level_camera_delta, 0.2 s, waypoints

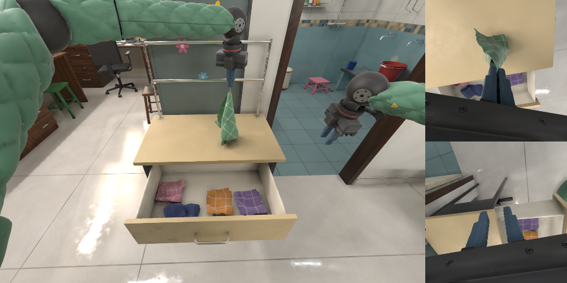R 417 394 496, -1 98 20, 3 20 -98, 25. L 73 267 697, 3 100 9, 93 0 -37, 2. Base. Head 0 39. Camera 1366, 0 64 77, 100 0 0

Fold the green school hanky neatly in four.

R500501500 L509464505503507499503 B500500500
